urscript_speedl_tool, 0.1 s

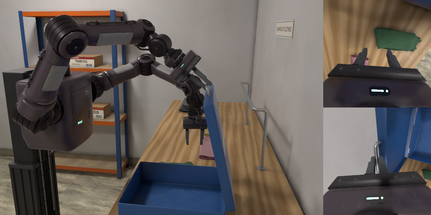R 154 190 1002, 76 63 -14, -62 78 12, 10. L 156 529 1331, 0 100 0, -100 0 2, 55. Base. Camera 674, 0 26 97, 100 0 0

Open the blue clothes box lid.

speedl(in_tool([0.001, -0.090, 0.080, 0.12, 0.04, 0.01]), a=5) # right
rq_move(238) # right
speedl(in_tool([0.000, 0.000, 0.000, 0.00, 0.00, 0.00]), a=5) # left
rq_move(127) # left
set_base([0.000, 0.000, 0.00])
